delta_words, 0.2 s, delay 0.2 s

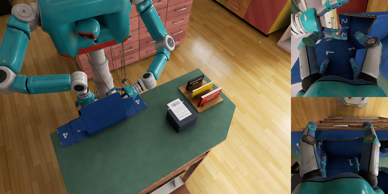R -279 848 537, 0 100 0, 96 0 -26, 126, tips 0 -72 123, 72 0 123, 0 69 125, -70 0 124. L -152 814 552, -83 23 -50, -20 72 66, 94, tips 0 54 123, 54 0 123, 0 -54 123, -54 0 123. Base. Camera 918, 1 81 59, 100 -1 0

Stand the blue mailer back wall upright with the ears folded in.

R up 22 near 3 tipaway 0t500499500i500500500m500504498r499500499 L left 2 down 13 away 1 tipaway 2 tipleft 1 open 3t500502500i500500500m500500500r485500496 B500500500
